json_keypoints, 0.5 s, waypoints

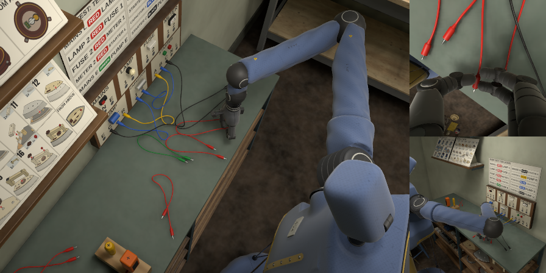R 481 -489 33, 1 1 -100, 53 -85 0, 4, tips 0 -15 158, 15 12 160, -15 11 160. Base. Camera 353 367 1489, 12 -47 -87, -92 -37 7
{"arm": {"points": [480.6, -490.2, 152.5, 474.9, -479.1, 32.5, 487.8, -499.6, 32.5], "thumb": [0.0, -14.9, 158.4], "index": [15.2, 12.5, 160.3], "middle": [-15.2, 11.2, 160.3]}, "base": [0.0, 0.0, 0.000]}

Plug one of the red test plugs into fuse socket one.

{"arm": {"points": [505.3, -499.6, 213.4, 505.1, -480.4, 94.5, 510.6, -499.6, 93.1], "thumb": [0.0, -12.2, 157.2], "index": [15.2, 10.3, 159.2], "middle": [-15.2, 8.9, 159.2]}, "base": [0.2, 0.0, 0.001]}
